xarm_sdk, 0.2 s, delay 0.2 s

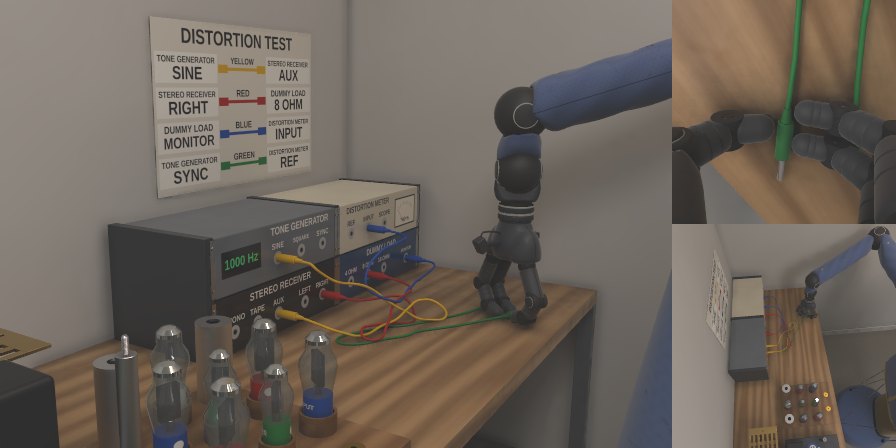R 639 -513 2, 1 0 -100, 94 -33 1, 15, tips 0 -19 158, 15 18 160, -15 18 160. Base. Camera -6 528 403, 71 -68 -19, -69 -72 0
arm.set_servo_cartesian([639.3, -513.3, 1.8, 179.6, 0.0, 70.5])
arm.set_gripper_position(82)
arm.move_thumb(0.0, -19.4, 158.2)
arm.move_index(15.2, 17.6, 159.8)
arm.move_middle(-15.2, 18.0, 159.9)
base.move(0.0, 0.0, 0.0)

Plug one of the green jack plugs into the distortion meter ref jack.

arm.set_servo_cartesian([638.0, -513.5, -1.2, 179.8, 0.1, 70.5])
arm.set_gripper_position(34)
arm.move_thumb(0.0, -17.3, 158.9)
arm.move_index(15.2, 10.6, 160.5)
arm.move_middle(-15.2, 13.0, 159.9)
